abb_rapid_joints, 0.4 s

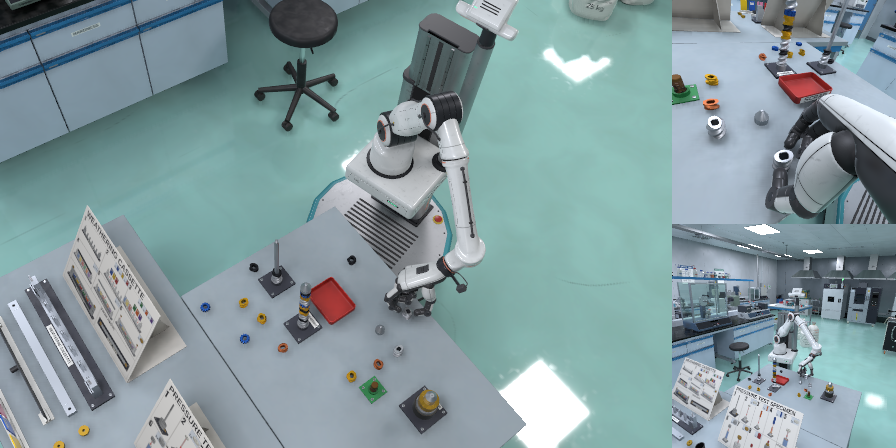R joints -57 29 105 -71 71 140, 518 386 11, 35 19 -92, 47 -88 0, 19, tips 24 38 154, 24 96 157, 8 62 105, -14 57 93, -30 55 84. Torso joints 374. Base. Camera 1403 615 1805, -47 -28 -84, -61 79 8
MoveAbsJ [-57.1,28.6,104.7,-71.0,71.1,139.8], vmax, fine, tool0;
g_MoveTo 19.4;
Set_thumb [24.2,38.2,154.4];
Set_index [24.2,95.9,156.6];
Set_middle [8.4,62.0,104.9];
Set_ring [-13.8,57.4,93.3];
Set_little [-29.9,55.4,84.3];
Set_torso [373.8];
Set_base [0.0,0.0,0.0];

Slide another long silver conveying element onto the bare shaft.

MoveAbsJ [-56.9,29.5,104.4,-71.2,70.2,140.7], vmax, fine, tool0;
g_MoveTo 13.0;
Set_thumb [24.3,40.9,154.4];
Set_index [24.8,88.4,156.7];
Set_middle [8.3,62.1,104.5];
Set_little [-29.5,55.5,84.4];
